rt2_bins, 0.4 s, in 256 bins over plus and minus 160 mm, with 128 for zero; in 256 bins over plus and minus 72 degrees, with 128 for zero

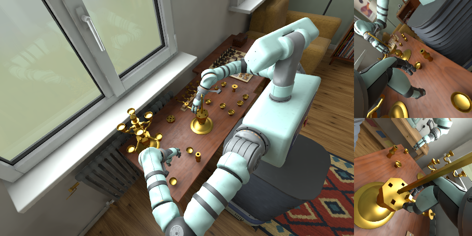R 428 15 136, 7 1 -100, 7 100 2, 28, tips 13 18 104, 21 60 105, 6 58 105. L 342 334 122, -1 0 -100, 1 100 0, 48, tips 12 -9 104, 20 -70 105, 6 -69 105. Base. Camera 37 536 909, 46 -41 -79, -76 -64 -11

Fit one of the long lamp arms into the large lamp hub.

0 128 128 146 128 128 128 164 128 134 128 127 127 128 127 127 128 128 128 128 128 128 128 104 128 128 128 128 128 128 128 128 128 128 128 128
